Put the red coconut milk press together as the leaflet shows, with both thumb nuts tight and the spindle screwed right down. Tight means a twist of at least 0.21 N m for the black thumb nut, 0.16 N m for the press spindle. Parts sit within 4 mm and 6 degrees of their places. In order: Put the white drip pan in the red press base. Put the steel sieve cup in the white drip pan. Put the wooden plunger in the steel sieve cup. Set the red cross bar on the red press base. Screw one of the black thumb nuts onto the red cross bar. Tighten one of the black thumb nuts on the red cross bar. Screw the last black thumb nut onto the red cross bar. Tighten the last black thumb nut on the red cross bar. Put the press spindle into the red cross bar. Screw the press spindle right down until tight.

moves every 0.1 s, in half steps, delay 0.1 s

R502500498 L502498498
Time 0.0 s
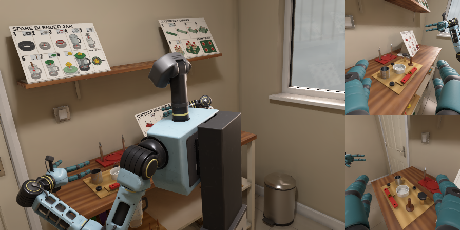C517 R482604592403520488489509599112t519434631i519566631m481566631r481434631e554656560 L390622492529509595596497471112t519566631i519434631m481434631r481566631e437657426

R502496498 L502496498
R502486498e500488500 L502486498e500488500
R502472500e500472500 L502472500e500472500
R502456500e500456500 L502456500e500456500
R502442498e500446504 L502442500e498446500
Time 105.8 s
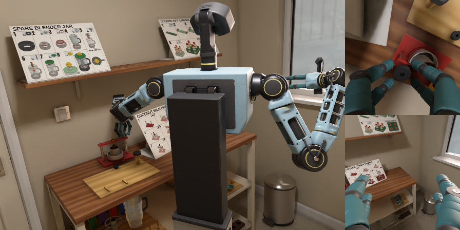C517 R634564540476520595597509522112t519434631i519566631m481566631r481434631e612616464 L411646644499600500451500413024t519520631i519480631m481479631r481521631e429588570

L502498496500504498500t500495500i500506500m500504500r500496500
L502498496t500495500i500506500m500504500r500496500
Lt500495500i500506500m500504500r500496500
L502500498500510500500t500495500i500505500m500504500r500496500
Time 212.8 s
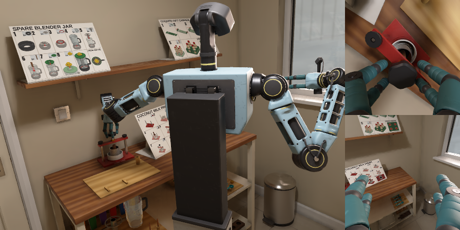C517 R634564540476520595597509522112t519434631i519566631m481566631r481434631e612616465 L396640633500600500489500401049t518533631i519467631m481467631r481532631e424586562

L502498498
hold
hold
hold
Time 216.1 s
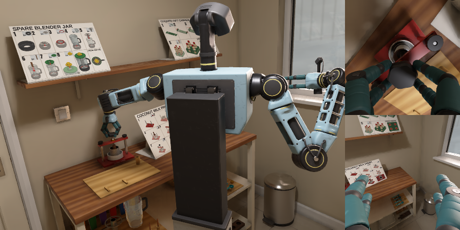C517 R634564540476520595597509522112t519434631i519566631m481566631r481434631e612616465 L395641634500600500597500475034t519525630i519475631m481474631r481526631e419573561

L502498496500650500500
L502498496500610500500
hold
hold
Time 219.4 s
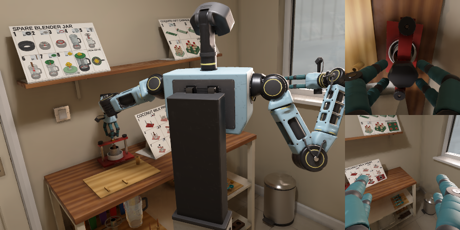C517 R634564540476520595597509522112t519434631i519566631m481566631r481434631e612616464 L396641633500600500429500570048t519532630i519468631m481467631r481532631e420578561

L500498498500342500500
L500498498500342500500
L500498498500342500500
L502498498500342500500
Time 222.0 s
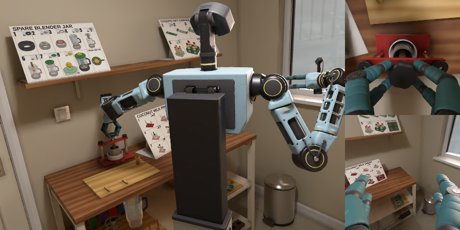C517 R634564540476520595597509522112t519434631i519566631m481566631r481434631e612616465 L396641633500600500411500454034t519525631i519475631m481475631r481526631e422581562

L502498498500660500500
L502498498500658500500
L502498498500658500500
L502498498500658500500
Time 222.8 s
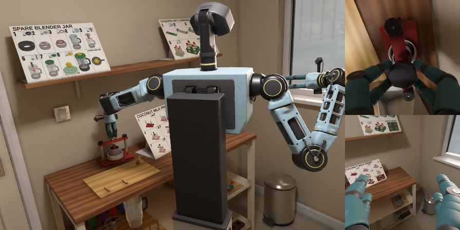C517 R634564540476520595597509522112t519434631i519566631m481566631r481434631e612616465 L395641633500600499473501596034t519525631i519475631m481475631r481526631e420576562

L502498498500658500500
L504498498500658500500
L504498498500660500500
L504498498500660500500
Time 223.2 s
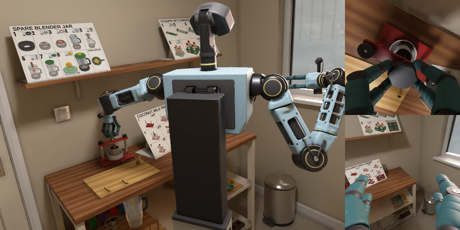C517 R634564540476520595597509522112t519434631i519566631m481566631r481434631e612616465 L395642633500600499557501582034t519525631i519475631m481475631r481526631e419574562

L504498496500660500500
L504498496500658500500
L502498496500658500500
L502498496500658498500
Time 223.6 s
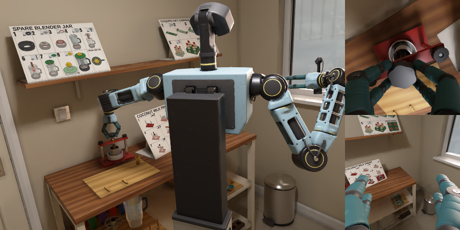C517 R634564540476520595597509522112t519434631i519566631m481566631r481434631e612616465 L395642634499600500600501508034t519525631i519475631m481475631r481526631e419573562

L502498496500658498500
L502498496500652498500
L502498496500610500500
L502498496500562500500
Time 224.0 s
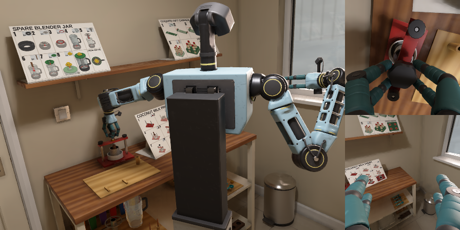C517 R634564540476520595597509522112t519434631i519566631m481566631r481434631e612616465 L395642634500600500570500428033t519525631i519475631m481475631r481526631e418572562

hold
L502498496500508500500
hold
hold
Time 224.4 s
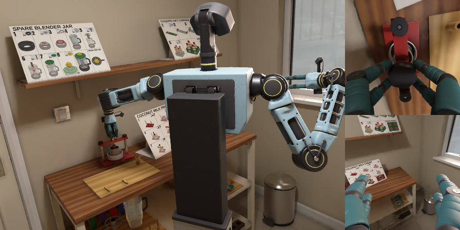C517 R634564540476520595597509522112t519434631i519566631m481566631r481434631e612616464 L395642634500600500548500412033t519525631i519475631m481475631r481526631e418572562

hold
L502498496500498500500t500497500i500506499m500506499r500494499
L502498496500496500500t500501500i500501500m500501500r500501500
L502498496500494500500t500502500i500498500m500498500r500502500
L502498496500492500500t500504500i500496500m500496500r500504500
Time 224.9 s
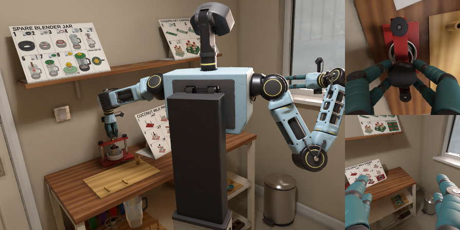C517 R634564540476520595597509522112t519434631i519566631m481566631r481434631e612616465 L395642634500600500548500412035t519525631i519474631m481474631r481526631e418572562

L502498496500492500500t500506500i500494500m500494500r500506500
L502498498500484500500i500494500m500494500
L500498498500446500500t499504500m500496500r500503500
L500498500500402500500i500498500m500499500
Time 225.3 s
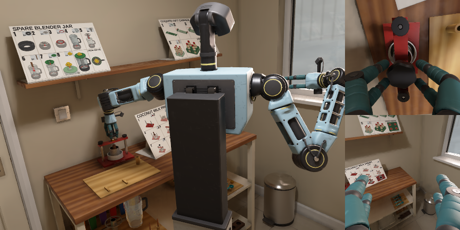C517 R634564540476520595597509522112t519434631i519566631m481566631r481434631e612616465 L396642633500600500553500415045t519531631i519469631m481469631r481531631e418572562

L500498498500366500500
L502496498502350500500e502514496
L502498498502344500500
L502498498500342502500
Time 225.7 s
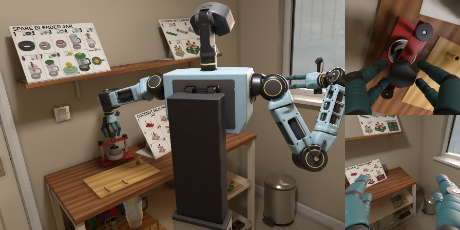C517 R634564540476520595597509522112t519434631i519566631m481566631r481434631e612616465 L395642633500600500592500462049t518532631i519467631m481467631r481532631e419572562

L502498498500342500500
L502498498500342500500
L502498498500342500500
L502498498500342502500
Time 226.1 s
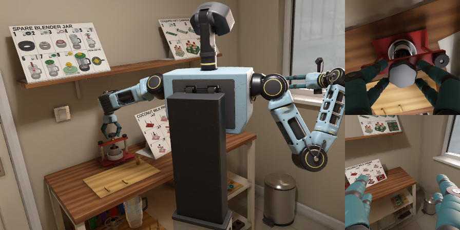C517 R634564540476520595597509522112t519434631i519566631m481566631r481434631e612616464 L396642633500600500589500547049t518532631i519467631m481467631r481532631e419574561

L500498498500342502500
L502498498500342500500
L502498498500342500500e504516502
L502498498500342500500
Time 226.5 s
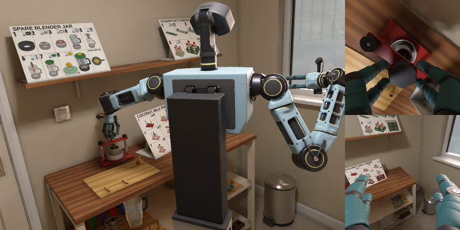C517 R634564540476520595597509522112t519434631i519566631m481566631r481434631e612616464 L395642633500600500521500598049t518532631i519467631m481467631r481532631e419575561

L502498498500342500500
L500498498500342500500
L502498498500342500500
L502500498500342500500
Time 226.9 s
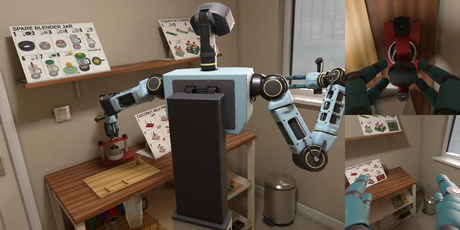C517 R634564540476520595597509522112t519434631i519566631m481566631r481434631e612616465 L396642633500600500438500578049t518532631i519467631m481467631r481532631e420578561

L502498498500342500500
L500498498500342500500e508520503
L502498498500342500500
L502498498500342500500
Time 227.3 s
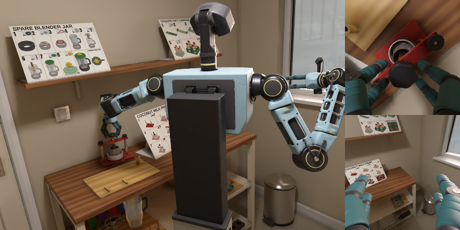C517 R634564540476520595597509522112t519434631i519566631m481566631r481434631e612616465 L396642633500600500400500502049t518532631i519467631m481467631r481532631e421580561

L502498498500342500500
L502498498500342500500
L500498498500342500500
L500498498500350500500
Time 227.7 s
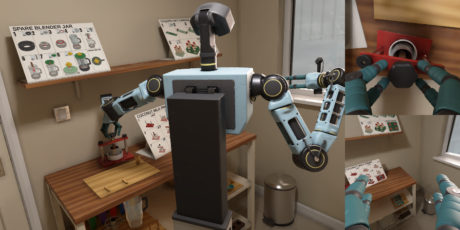C517 R634564540476520595597509522112t519434631i519566631m481566631r481434631e612616465 L396642633500600500435500424049t518532631i519467631m481467631r481532631e422583562

L500500498500390500500
L502500498500438500500
hold
L502498498
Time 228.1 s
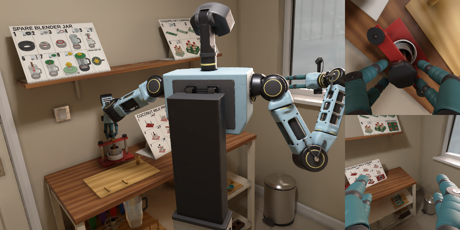C517 R634564540476520595597509522112t519434631i519566631m481566631r481434631e612616465 L395642633500600500497500400049t518532631i519467631m481467631r481532631e424585562

hold
hold
L502498498502502500500t500495500i500505500m500505500r500495500
L502498498502504500500
L502498498500506500500i500505500m500506499
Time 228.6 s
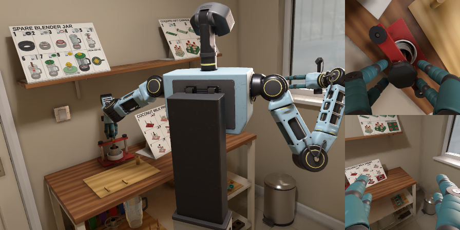C517 R634564540476520595597509522112t519434631i519566631m481566631r481434631e612616465 L396642633500600500500500400048t518532631i519468631m481468631r481531631e424585562

L500498498500514500500t500495500i500505500m500506499r500495500
L500498498500554500500t500498500i500502500m500502500r500498500e500498500
L502498498500600500500t500497499i500505499m500506499r500495499
L502498498500636500500t500495499i500509498m500510498r500491498
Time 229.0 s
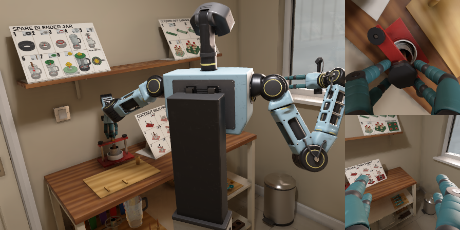C517 R634564540476520595597509522112t519434631i519566631m481566631r481434631e612616465 L395642633500600500490500400037t518526631i519473631m481473631r481527631e423585562

L502498498500652500500i500510497m500511497r500489497
L502498498500656500500t500494498i500510497m500512497r500488497
L502498496500658500500t500493498i500511497m500512497r500487497
L502498498500658500500
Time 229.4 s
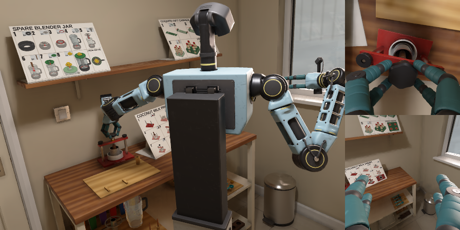C517 R634564540476520595597509522112t519434631i519566631m481566631r481434631e612616465 L396642633500600500423500436034t519525631i519475630m481474631r481526631e422582562

L502498498500660500500
L502498498500660500500
L502498498500660500500
L502498498500658500500
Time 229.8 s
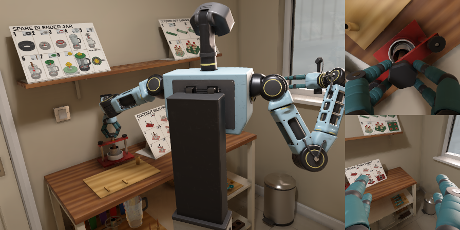C517 R634564540476520595597509522112t519434631i519566631m481566631r481434631e612616465 L395642633500600500402500519034t519525630i519475630m481475631r481526631e421579562

L502498498500658500500
L502498498500658500500e498492500
L502498498500660500500
L502498498500660500500
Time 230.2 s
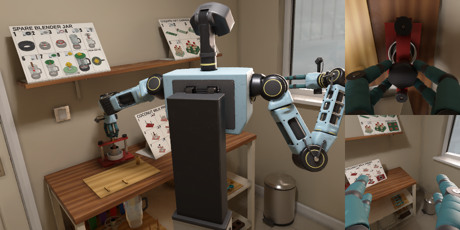C517 R634564540476520595597509522112t519434631i519566631m481566631r481434631e612616465 L395642633500600499453501588034t519525630i519475630m481475631r481526631e420577562

L502498498500660500500
L504498498500658500500
L504498496500658500500
L504498496500658500500
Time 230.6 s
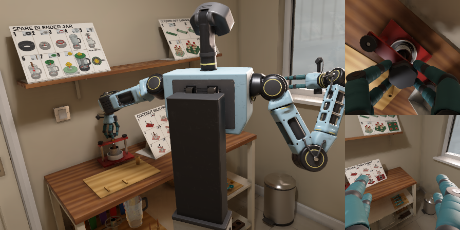C517 R634564540476520595597509522112t519434631i519566631m481566631r481434631e612616464 L395642634500600499538501592034t519525630i519475630m481475631r481526631e419575562

L502498496500660500500
L502498496500660500500
L502498496500660500500
L502498496500660498500
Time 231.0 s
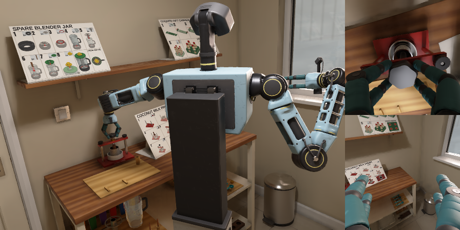C517 R634564540476520595597509522112t519434631i519566631m481566631r481434631e612616464 L395642634499600500596501529034t519525630i519475630m481475631r481526631e419574562

L502498496500660500500
L502498496500658500500
L502498496500650500500
L502498496500610500500
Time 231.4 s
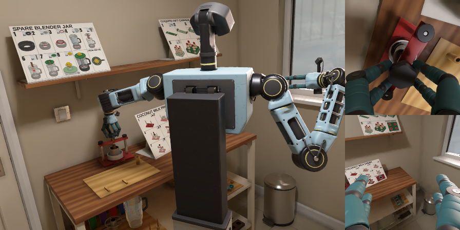C517 R634564540476520595597509522112t519434631i519566631m481566631r481434631e612616465 L395642634499600500583501444034t519525630i519475630m481475631r481526631e419572562

hold
hold
L502496496500508500500t499496499i501508498m501510497r501490497
Lt499497500i501507499m501509498r501492498
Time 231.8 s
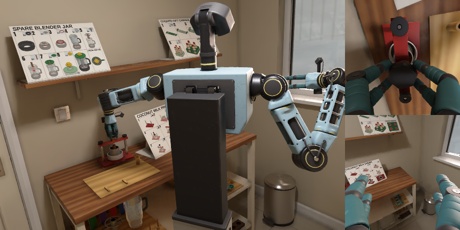C517 R634564540476520595597509522112t519434631i519566631m481566631r481434631e612616465 L395642634500600500548501412034t519525630i519475630m481474631r481525631e418572562

Lt500496499i501508498m501511497r501490497
Lt500497500i501507499m501509498r501493498
L502498496500498500500t500498500i500503499m500504499r500496499
L502498496500496500500t499500500i500501500m500500499r500500501
L502498496500470500500t500502500i500498500m500498500r500502500
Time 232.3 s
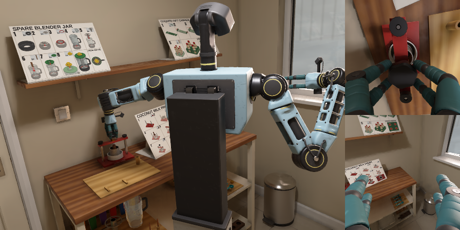C517 R634564540476520595597509522112t519434631i519566631m481566631r481434631e612616464 L396642633500600500547500412035t519525631i519474631m481474631r481526631e418572562

L502498498500426500500t500504500i500496500m500496500r500504500
L500498498500386500500t500505500i500495500m500496500r500505500
L500498498500360500500
L500498498500352500500
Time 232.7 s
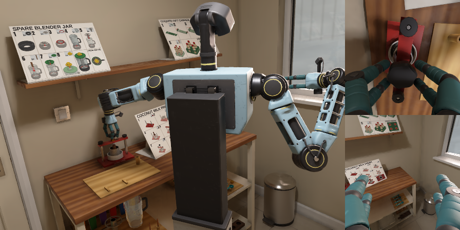C517 R634564540476520595597509522112t519434631i519566631m481566631r481434631e612616465 L396642633500600500572500431042t519529631i519471631m481470631r481529631e419572562

L502498498500348500500t500502500r500502500e504514498
L502498498500348500500i500499500m500499500
L502498498500348502500
L502498498500348502500
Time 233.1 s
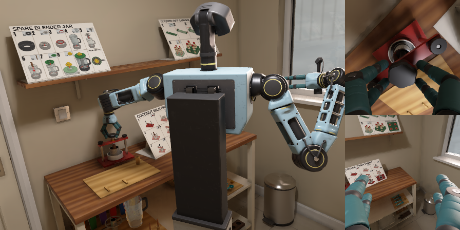C517 R634564540476520595597509522112t519434631i519566631m481566631r481434631e612616465 L396642633500600500600500506047t519531631i519469631m481468631r481532631e419574562

L502498498500348502500
L502498498500348500500
L502498498500348500500
L502498498500348500500
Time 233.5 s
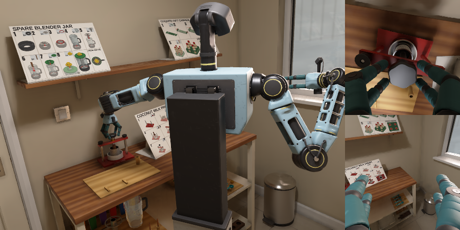C517 R634564540476520595597509522112t519434631i519566631m481566631r481434631e612616464 L396642633500600499561501579047t519532631i519468631m481468631r481532631e419575562

L500498498500348500500
L500498498500348502500
L500498498500348502500
L502498498500372500500
